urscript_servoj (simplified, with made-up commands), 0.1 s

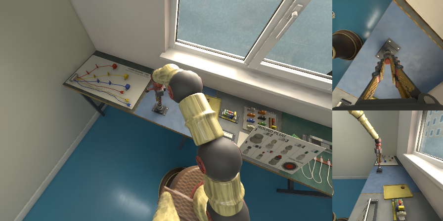R joints -45 45 26 66 0 43 94, 526 501 151, 0 0 -100, 75 66 0, 17. Torso joints 378. Camera 37 226 1050, 42 19 -89, 41 -91 0
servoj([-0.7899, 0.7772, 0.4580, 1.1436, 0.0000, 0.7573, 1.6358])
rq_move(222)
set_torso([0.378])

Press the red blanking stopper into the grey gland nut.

servoj([-0.7903, 0.7818, 0.4576, 1.1405, -0.0001, 0.7562, 1.6364])
rq_move(237)
